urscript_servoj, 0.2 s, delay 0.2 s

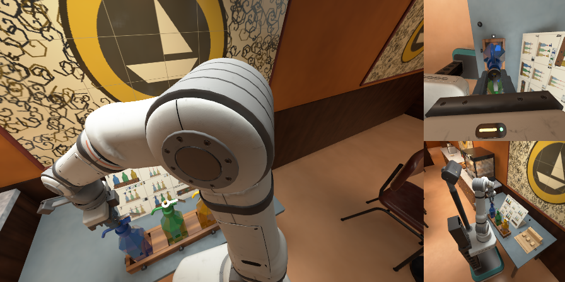R joints -57 10 117 0 53 -44, 291 359 1082, 1 0 -100, 98 19 1, 27. Torso joints 538. Base. Camera 5 126 1578, 73 -21 -65, -28 -96 0
servoj([-1.0007, 0.1725, 2.0370, -0.0030, 0.9257, -0.7630])
rq_move(193)
set_torso([0.538])
set_base([0.000, 0.000, 0.0000])

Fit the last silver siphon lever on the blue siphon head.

servoj([-1.0007, 0.1849, 2.0503, -0.0033, 0.8996, -0.7628])
rq_move(214)
